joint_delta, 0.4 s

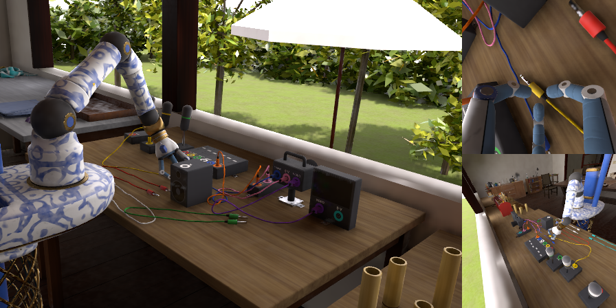R joints -27 54 0 95 -50 46 -46, 554 90 776, 21 -51 -83, -32 77 -55, 27, tips 0 -22 133, 19 11 133, -19 11 133. Torso joints 515. Base. Camera -415 -1159 1376, 67 68 -31, 72 -69 5

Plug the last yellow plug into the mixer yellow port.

R499518495495494488510499t500500500i500500500m500500500
